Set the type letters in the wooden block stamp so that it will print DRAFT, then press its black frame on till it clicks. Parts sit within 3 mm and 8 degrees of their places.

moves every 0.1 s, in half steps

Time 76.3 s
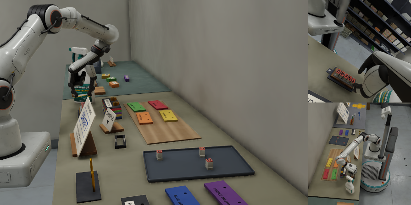C514 R413588656500600500402500479022t521536676i522598678m509562604r486557593l470556584e402502576

hold
Rt500499500
Rt500494502i499507502
Rt499479503i499519503
Rt500465502i499537501
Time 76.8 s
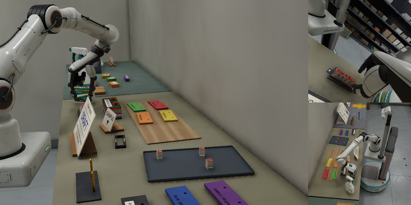C514 R413588656500600500402500479036t521527678i521607680m509562605r486557594l470556585e402502576

Rt501462498i501536497
Rt501472496i501527495
Rt500484496
hold
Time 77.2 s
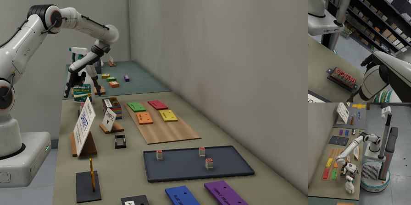C514 R413588656500600500402500479092t522489676i521643678m509562605r486557594l470556585e402502576

hold
Rt500499500
B499499500
B491495500
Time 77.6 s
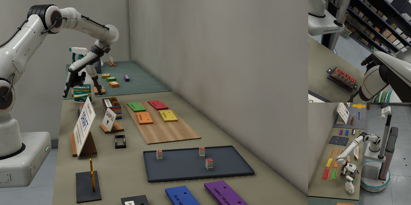C514 R413588656500600500402500479100t521484675i521648676m509562605r486557594l470556585e402502576

B477487500
B464479499
B458474499
B458474500
